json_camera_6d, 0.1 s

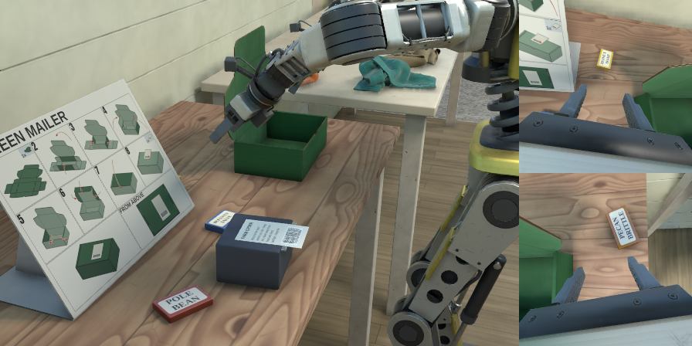R 98 -245 1781, -50 77 41, 14 -39 91, 75. L -72 -87 1344, -59 54 60, 49 -35 79, 63. Base. Camera 612, 0 -92 -40
{"right": {"position": [0.098, -0.245, 1.781], "rotation": [-0.855, -0.510, -0.089, 0.139, -0.393, 0.909], "gripper": 0.075}, "left": {"position": [-0.072, -0.087, 1.344], "rotation": [-0.641, -0.765, 0.057, 0.493, -0.354, 0.795], "gripper": 0.063}, "base": [0.000, 0.000, 0.000]}

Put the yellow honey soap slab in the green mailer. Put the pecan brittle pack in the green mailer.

{"right": {"position": [0.071, -0.258, 1.820], "rotation": [-0.850, -0.507, -0.144, 0.083, -0.398, 0.914], "gripper": 0.075}, "left": {"position": [-0.121, -0.091, 1.345], "rotation": [-0.610, -0.791, 0.052, 0.512, -0.344, 0.787], "gripper": 0.063}, "base": [0.000, 0.000, 0.000]}
